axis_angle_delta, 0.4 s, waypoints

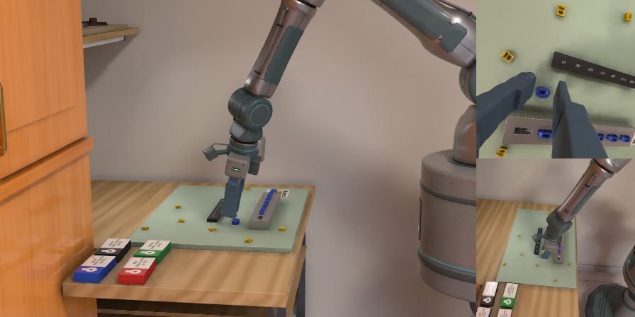R 576 155 50, 26 -13 -96, 27 -94 20, 29. Base. Camera -243 1725 536, 44 -87 -21, -89 -45 -1

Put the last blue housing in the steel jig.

position: 0.2 -0.1 -1.0; rotation: -0.24 0.96 -0.13 13.9; gripper: 2.8
base: 0.0 0.0 0.0
